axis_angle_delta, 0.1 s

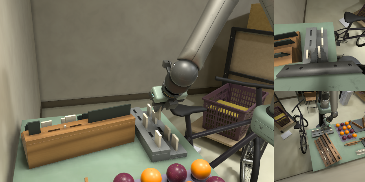R 466 -167 105, 3 -63 -78, -100 -7 1, 7. Camera 811 606 501, -30 -88 -37, -95 30 4

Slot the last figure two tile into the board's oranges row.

position: 1.8 -0.5 2.0; rotation: 0.08 0.23 0.97 8.4; gripper: 0.0
